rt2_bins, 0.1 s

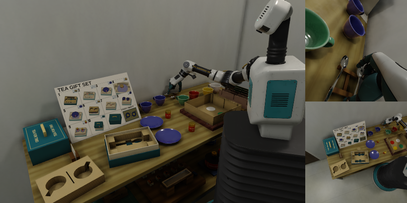R 516 -571 43, 15 -19 -97, 78 63 0, 54, tips 15 0 125, 15 94 125, 6 44 75, -10 40 66, -21 39 59. Base. Camera 251 887 673, 26 -86 -43, -96 -27 -3

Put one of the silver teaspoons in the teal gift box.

0 128 128 123 128 128 129 110 128 128 128 128 128 128 128 128 128 128 128 128 128 128 128 128 128 128
